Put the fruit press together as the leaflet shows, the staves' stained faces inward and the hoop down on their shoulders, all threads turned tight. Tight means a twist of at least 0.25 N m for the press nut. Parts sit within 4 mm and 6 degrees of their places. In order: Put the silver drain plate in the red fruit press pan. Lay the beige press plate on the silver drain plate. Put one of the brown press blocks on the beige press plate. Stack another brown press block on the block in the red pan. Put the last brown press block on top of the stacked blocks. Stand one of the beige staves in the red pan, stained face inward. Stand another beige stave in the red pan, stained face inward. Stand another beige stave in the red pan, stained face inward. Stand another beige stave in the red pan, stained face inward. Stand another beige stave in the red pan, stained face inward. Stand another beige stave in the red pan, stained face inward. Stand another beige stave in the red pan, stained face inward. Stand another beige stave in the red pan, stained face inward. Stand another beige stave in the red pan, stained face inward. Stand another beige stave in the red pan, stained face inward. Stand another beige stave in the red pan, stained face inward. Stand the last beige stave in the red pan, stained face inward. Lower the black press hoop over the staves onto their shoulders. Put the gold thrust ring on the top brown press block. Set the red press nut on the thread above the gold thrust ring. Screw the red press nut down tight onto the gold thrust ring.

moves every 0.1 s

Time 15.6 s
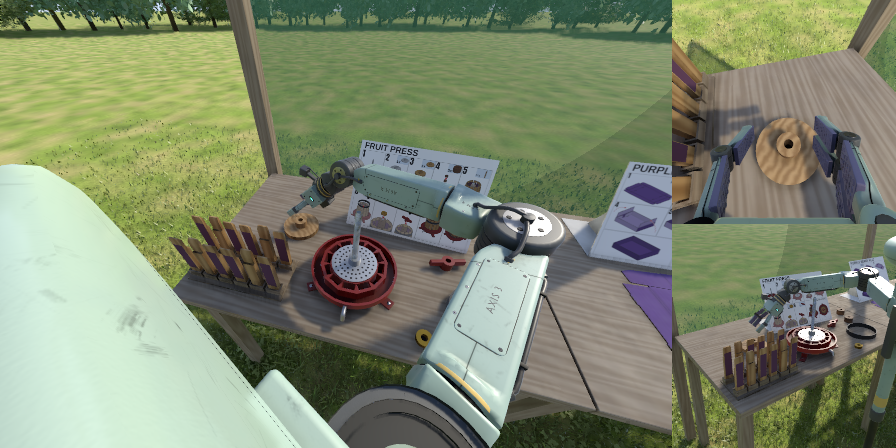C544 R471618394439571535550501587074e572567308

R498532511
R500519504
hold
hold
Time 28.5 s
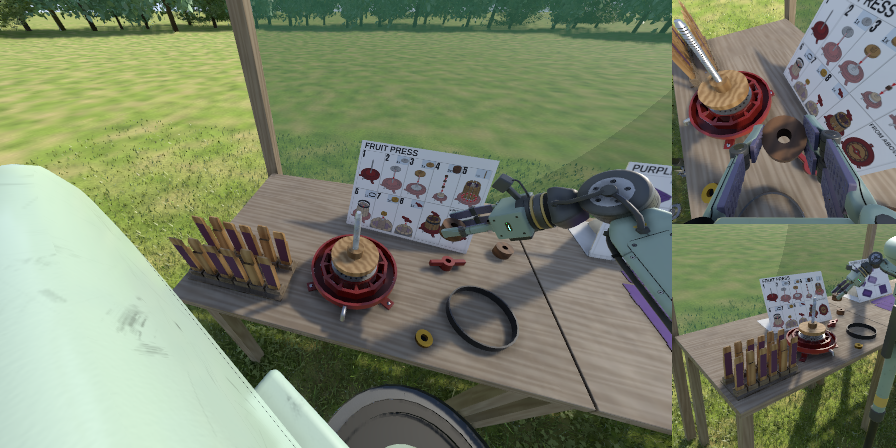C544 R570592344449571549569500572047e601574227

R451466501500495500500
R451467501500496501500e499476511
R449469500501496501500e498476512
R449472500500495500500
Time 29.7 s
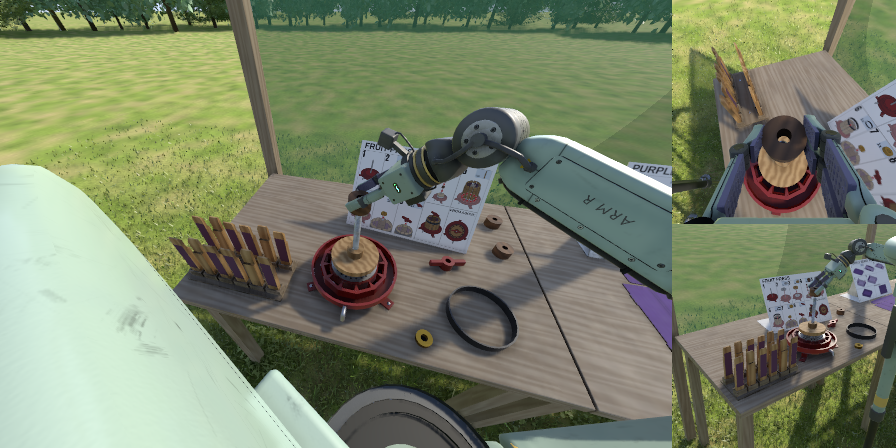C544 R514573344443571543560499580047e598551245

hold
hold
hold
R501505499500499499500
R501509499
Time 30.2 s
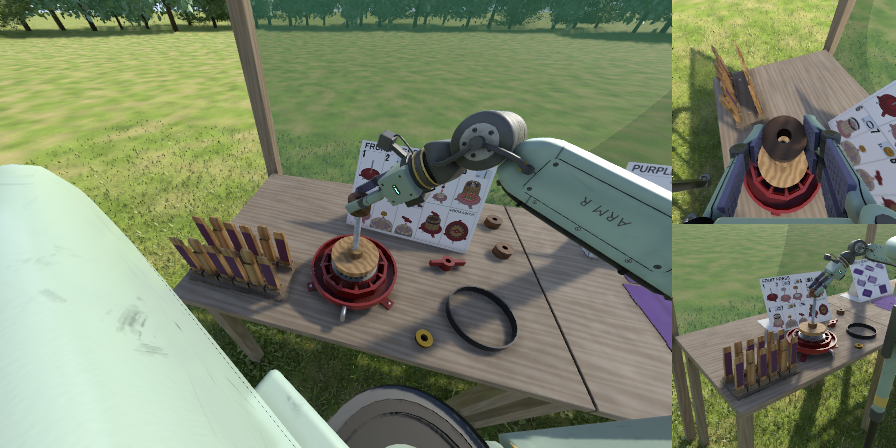C544 R515575344443571542559499581047e598551245

R501512499
R501515500
R500523500
R500533500e502507496
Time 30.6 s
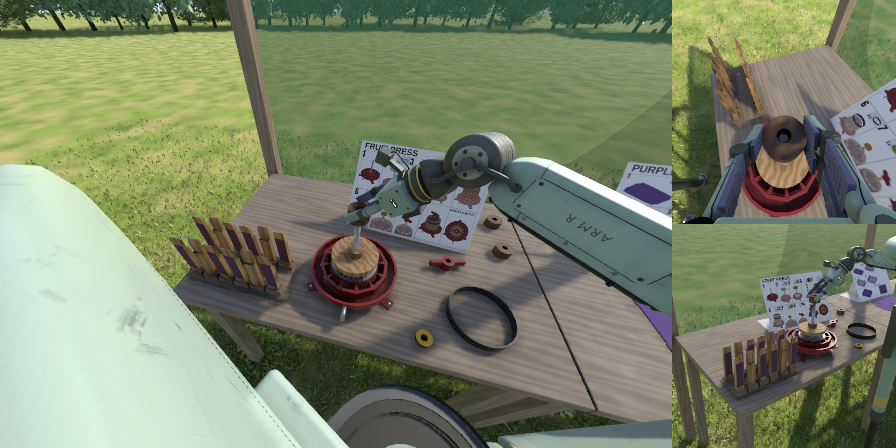C544 R515583344443571542559499581047e599554244

R501540500
R501544500500500499500
R500543500
R500538500
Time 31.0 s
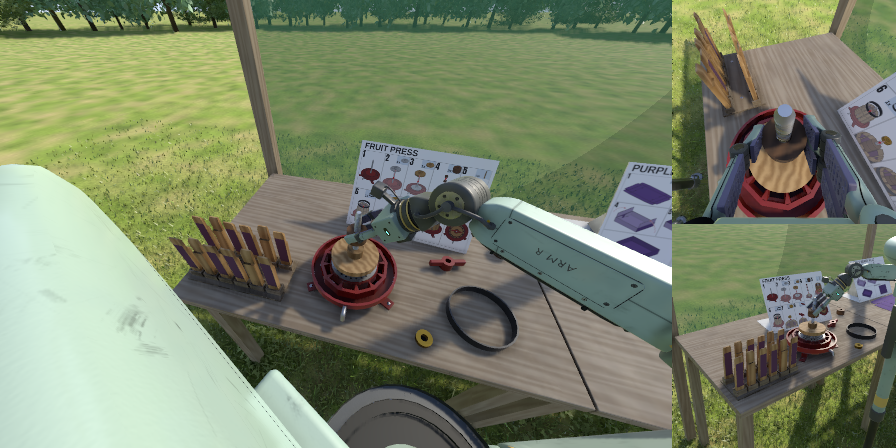C544 R515600344444571542559498581047e600558243

R501527500
R501517500
R500508500
hold
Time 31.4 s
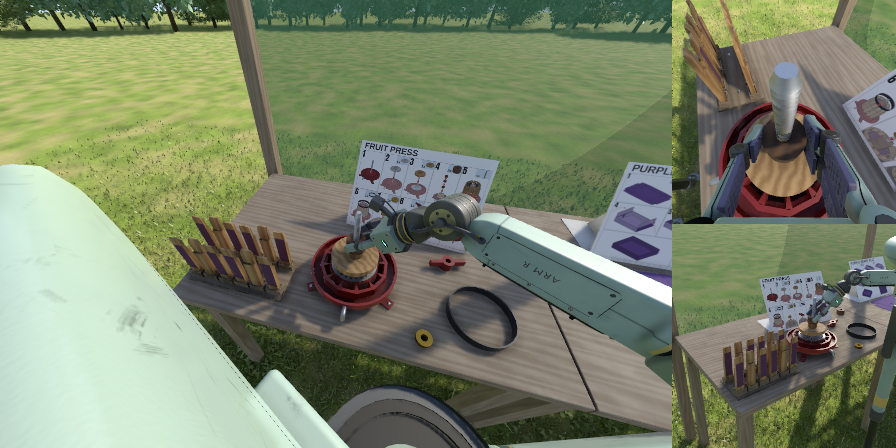C544 R515607344444571542559499581047e600561243

hold
hold
R501499500500500500534
R501498500
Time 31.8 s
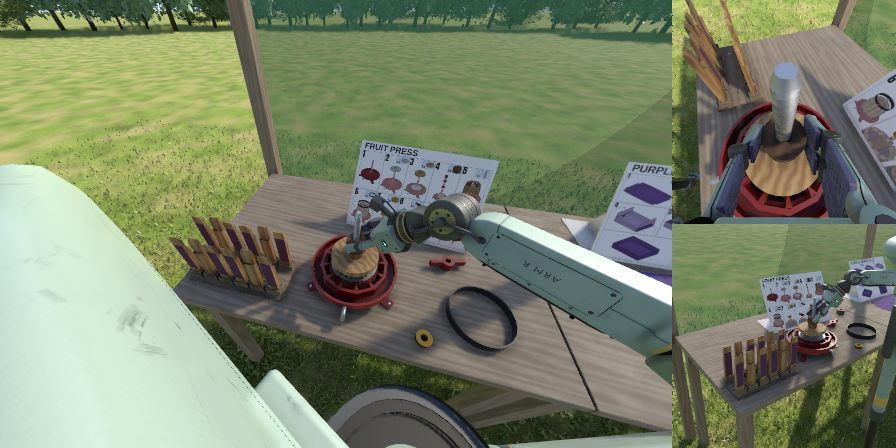C544 R515606344444571542559498581049e600561243

R500497500
R501496500
R509490496
R520485493
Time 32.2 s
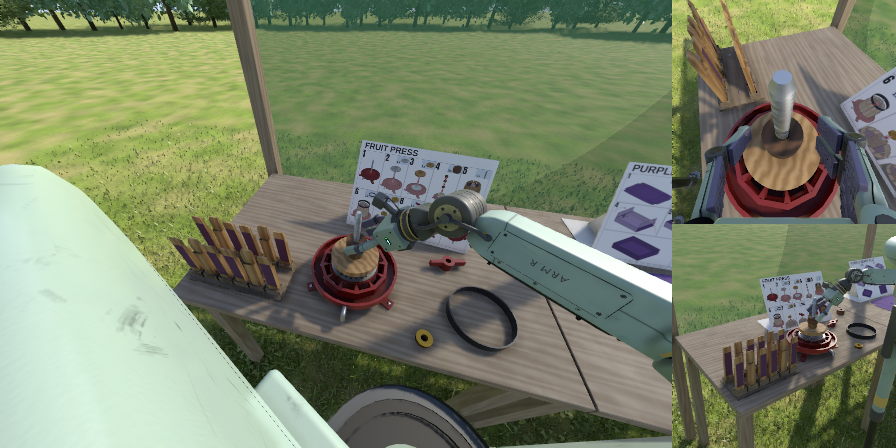C544 R516604343444571542559498581081e600561242

R535485492500501500500
R546490494500502500500
R554494499500504501500
R555499503500506501500
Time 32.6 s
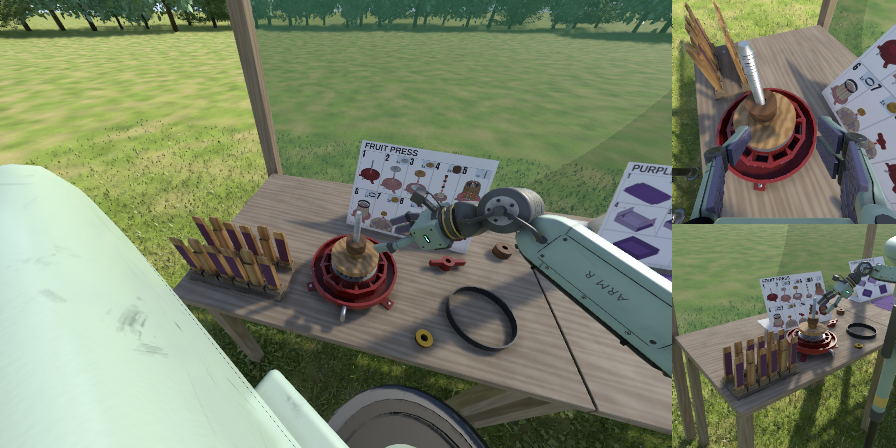C544 R536599341445571545562499578081e601567231

R554502507500507500500
R554504510499508500500
R555506512499508500500
R554508513499508500500
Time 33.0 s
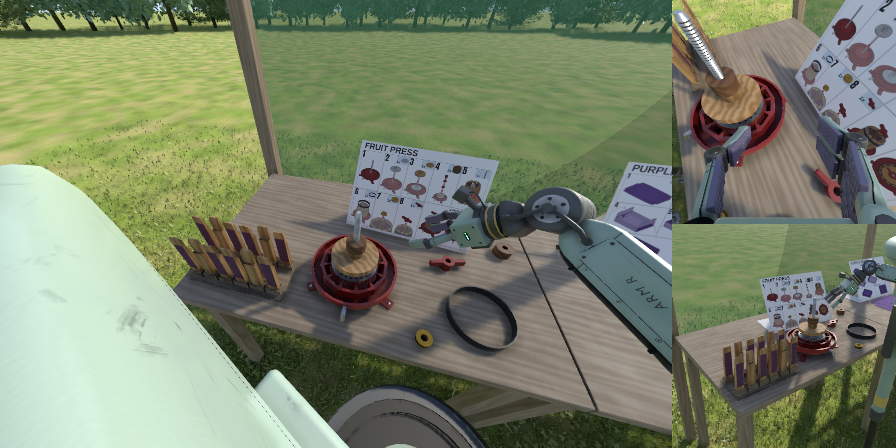C544 R559601345450571550570500571081e600572226

R552508514500508500500
R552509515500509499500
R552510515500509499500
R553511516500508500500
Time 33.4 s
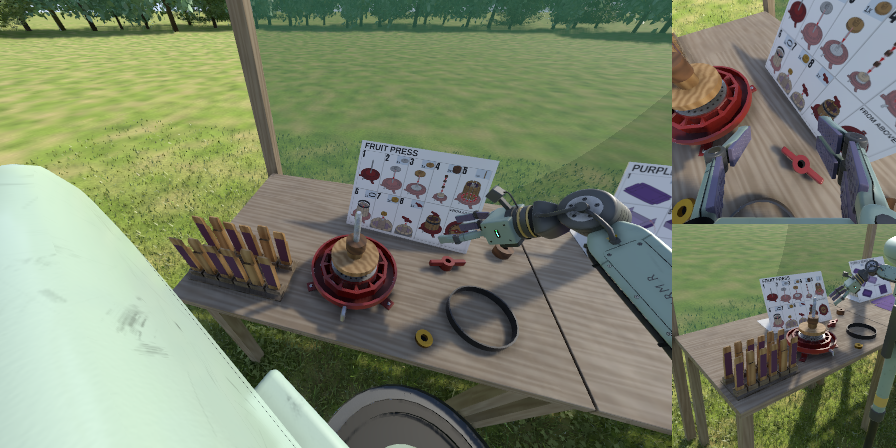C544 R580605351456571555578500563081e601575227

R552512516500508500500
R553513516500509500500
R550514515500508499500
R552515515500508499500
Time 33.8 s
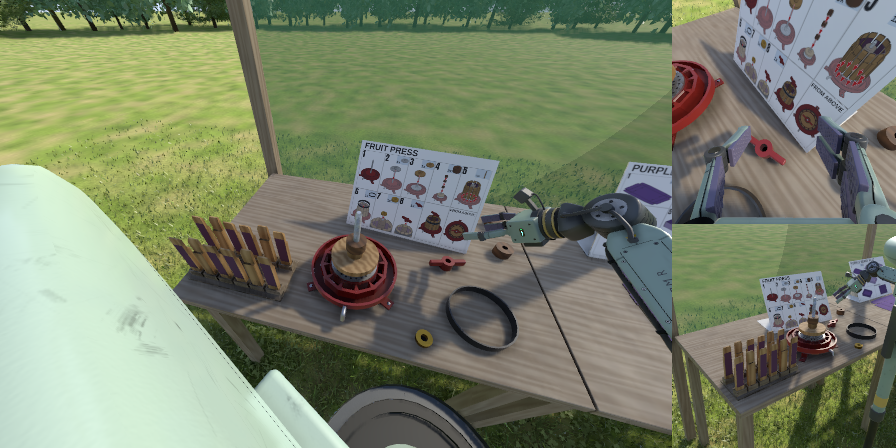C544 R602610357462571559584500554081e602578233

R551516515500506499500
R552517514500505500500
R550519513
R549521512
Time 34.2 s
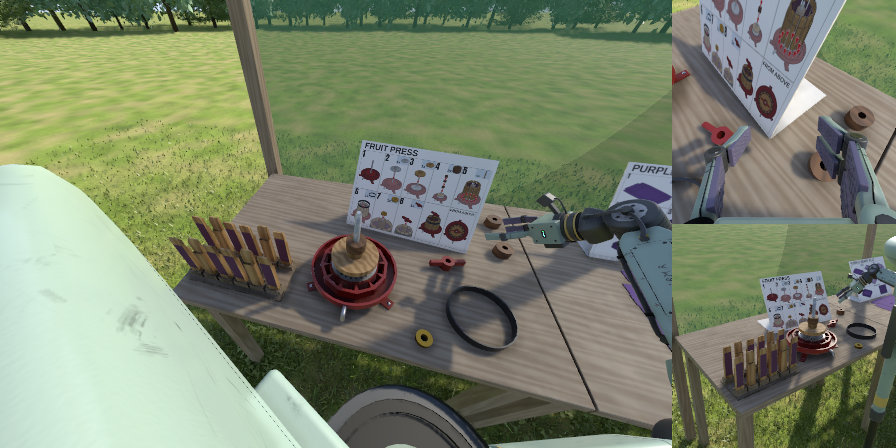C544 R623618362464571561587501550081e602582244

R546524511
R543525510
R531526507
R518522504
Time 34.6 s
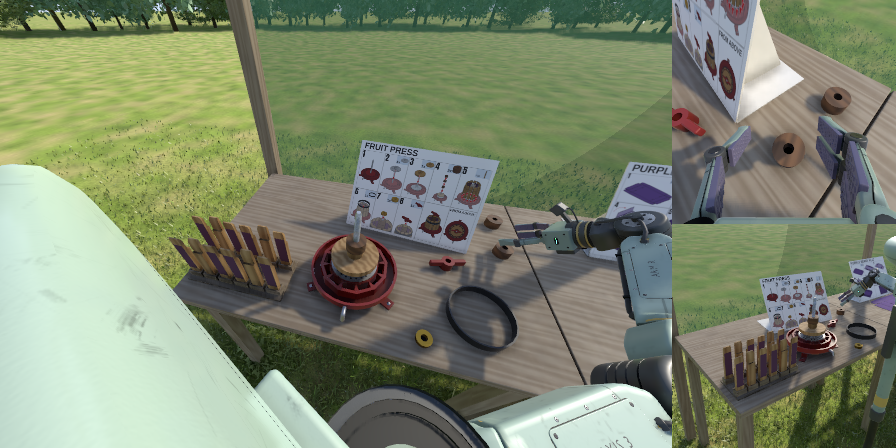C544 R638628365464570561587501549081e600586259

R508513501
hold
hold
hold
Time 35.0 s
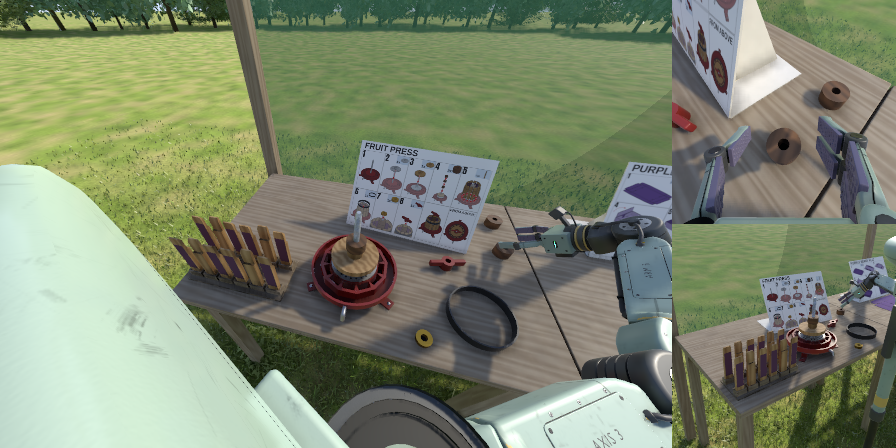C544 R639630366465571561587500549081e600588261

hold
R500509501500500499484
R501518501
R500522501
R500519500
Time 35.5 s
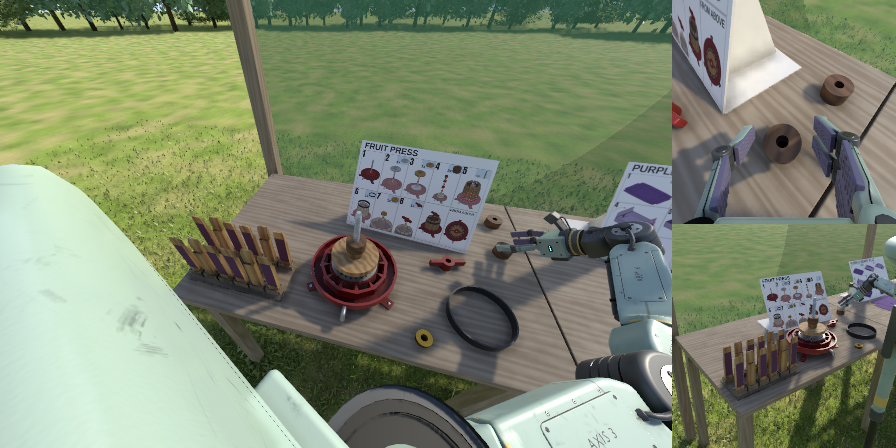C544 R639636366466571561587500549068e599590262

R500516499
R501512499
R500507500
hold
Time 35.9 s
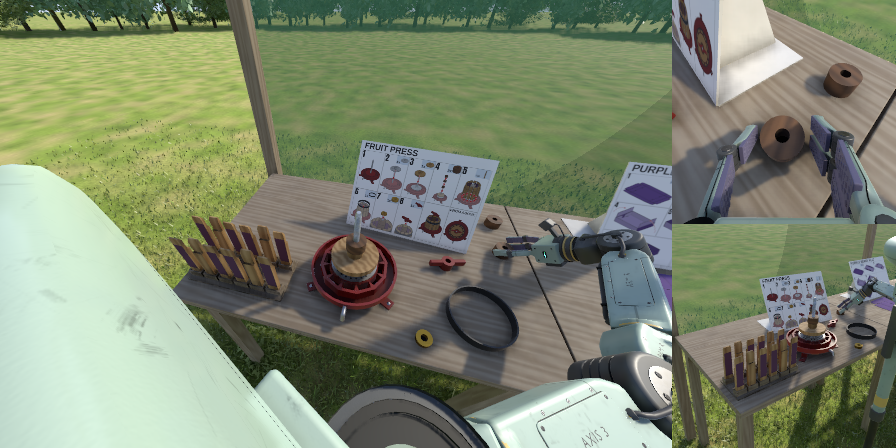C544 R640641366466571561587500549066e599593262

hold
hold
R501500500500500500479
hold
hold
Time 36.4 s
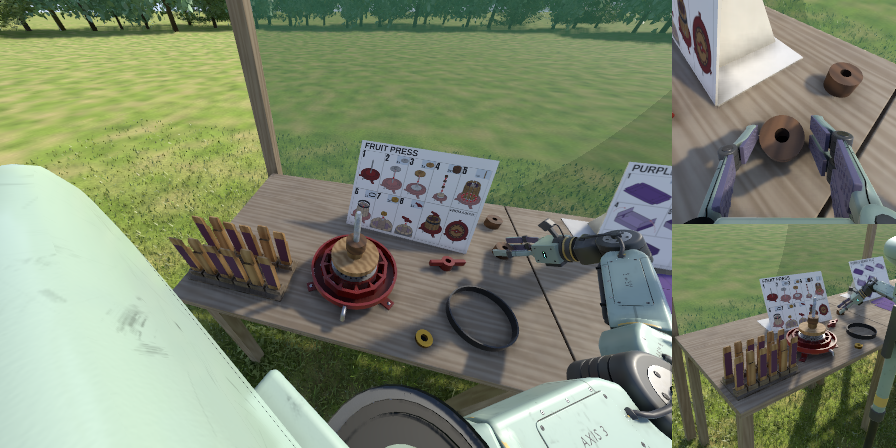C544 R640641366466571561587500549062e599593262

hold
hold
hold
R499498500
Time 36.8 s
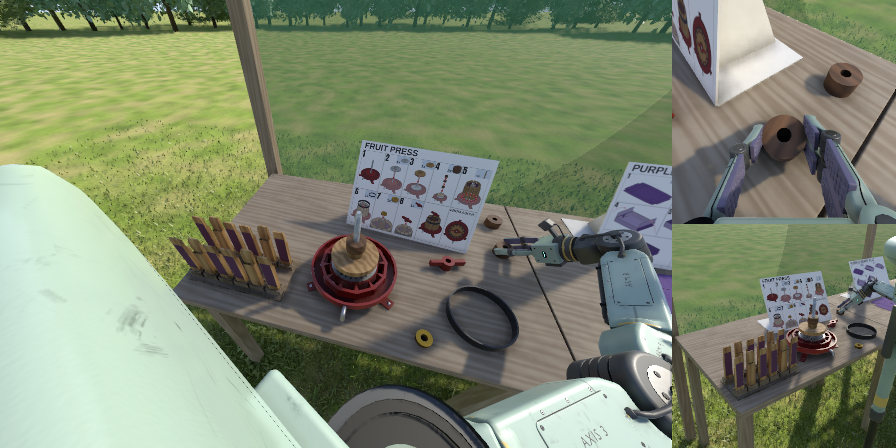C544 R640641366466571561587500549048e599593262

R496487499500500500496
R492475498
R481465495
R469461493e507481465
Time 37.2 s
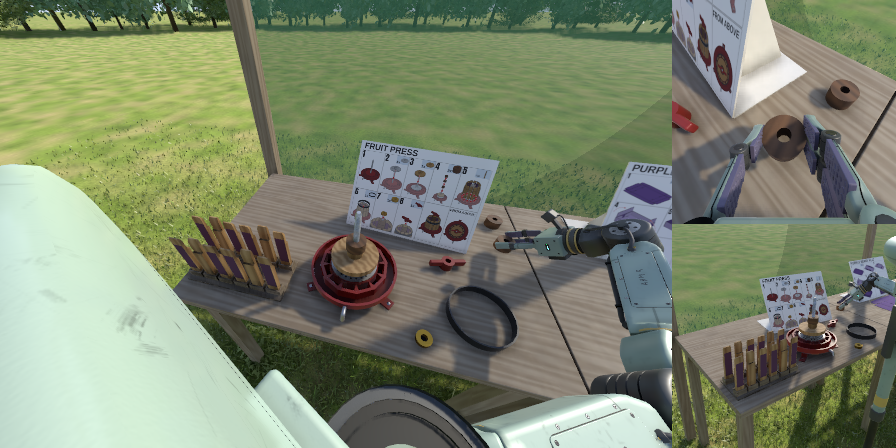C544 R634630365466571561587499549047e601589256

R460461491500499501500e506480464
R457463491500498501500e503482468
R455466491500495501500e501484474
R454467491500493501500
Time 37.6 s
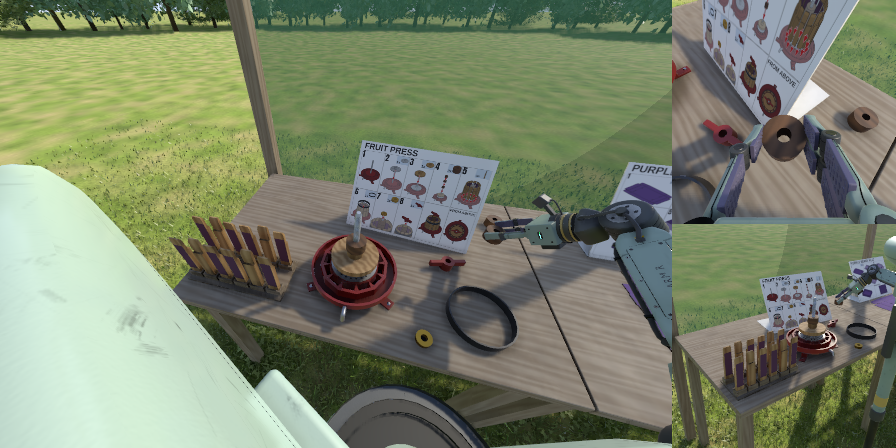C544 R616616361464571560585499552047e602582243

R454466491500492501500
R453467491500492501500
R453467491500491501500
R452467492500491501500
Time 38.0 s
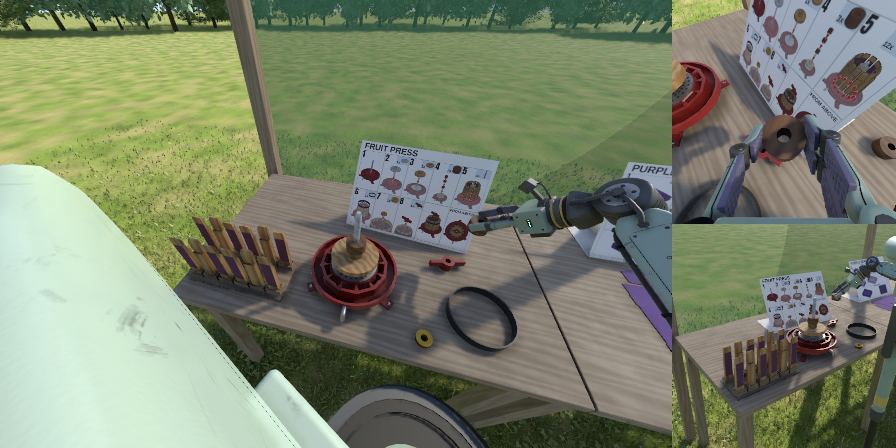C544 R597602357457571556579500561047e602575237

R451468492500491500500
R451469492500492500500
R452470492500492501500
R452471492500492501500
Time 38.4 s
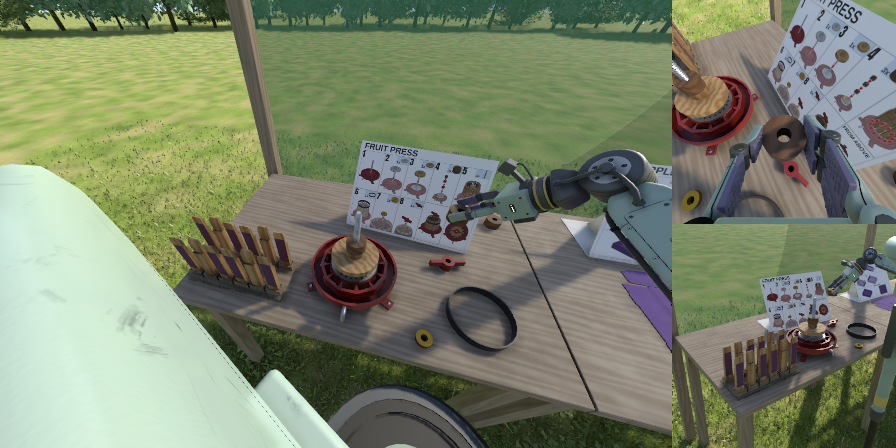C544 R577590354451571551572500569047e601569235

R450472492500491501500
R450473492500491500500
R448474492500491500500e497482506
R449475492500492500500
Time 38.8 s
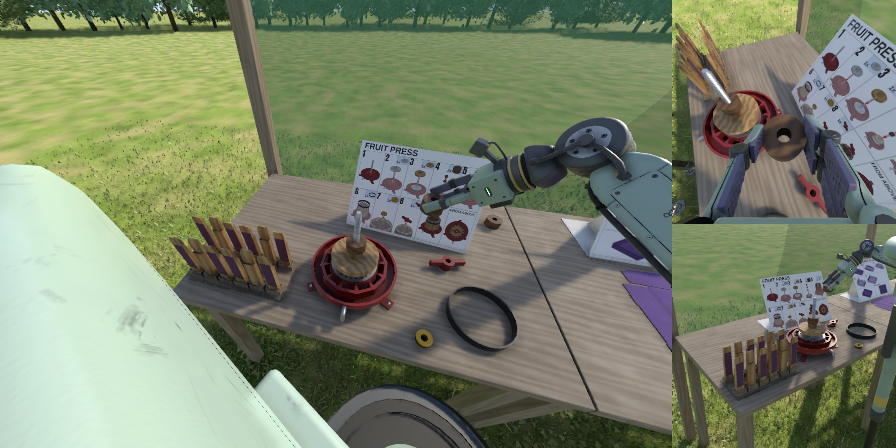C544 R557579351446572544563499577047e600562237

R449477492500494501500
R447478492500496501500
R447482492
R446486491
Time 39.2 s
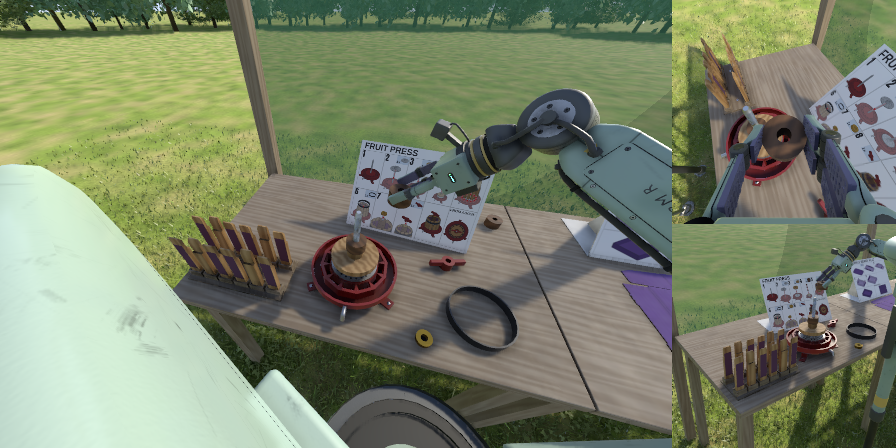C544 R535571347444572542560500580047e599554240

R447493491
R450500492
R461508493
R476513495e498494502
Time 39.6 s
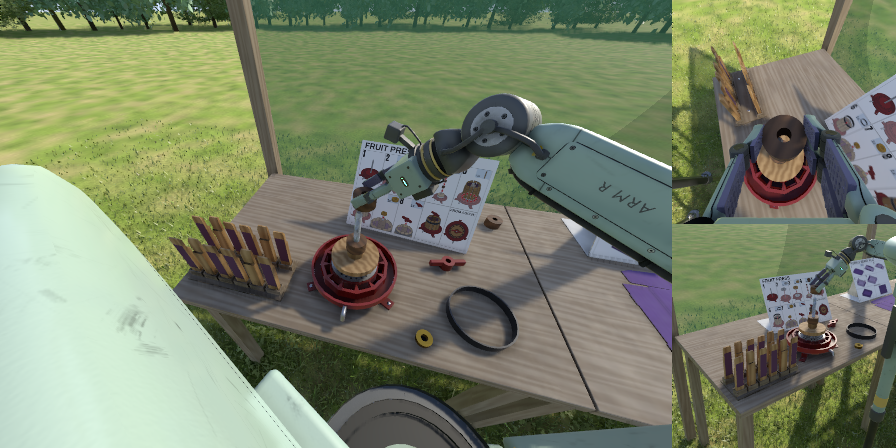C544 R516572344444572542560500580047e596547243

R490510498501499501500e500500500
R497504500
R501501500500500500500
R500500500
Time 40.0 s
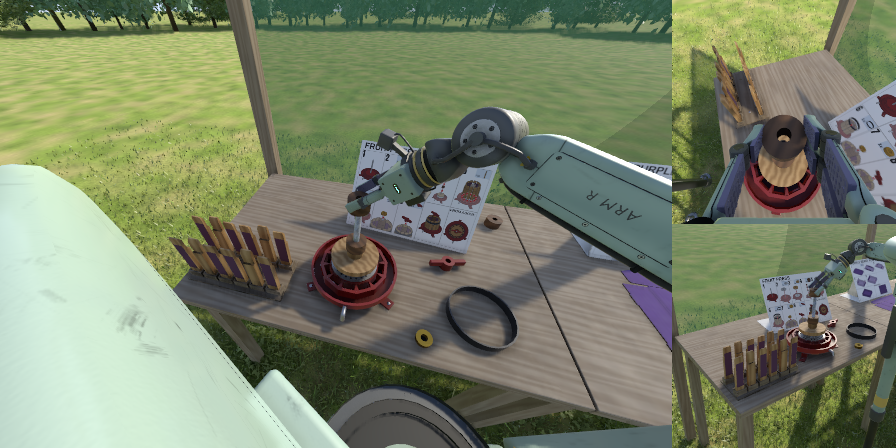C544 R515574344443571542559500581047e596547243

R500500500
hold
R501505500
R501510499501500499500
